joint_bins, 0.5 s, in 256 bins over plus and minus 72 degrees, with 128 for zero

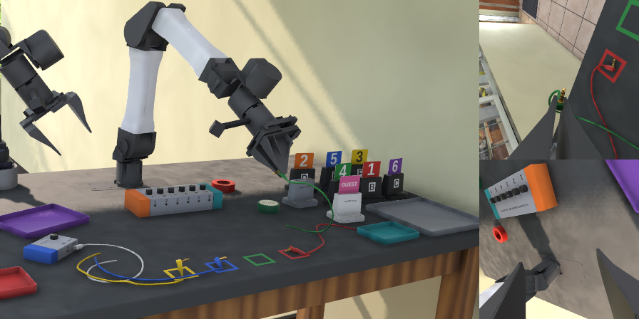R joints 75 5 106 33 84 -101, 200 126 146, 6 60 -80, -1 -80 -60, 75. L joints -22 5 116 4 89 82, 524 434 148, 77 28 -58, -58 -8 -81, 7. Camera 1516 -207 434, -85 47 -22, 47 88 8

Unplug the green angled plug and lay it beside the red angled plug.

128 128 129 128 128 128 254 154 155 133 107 164 168 6
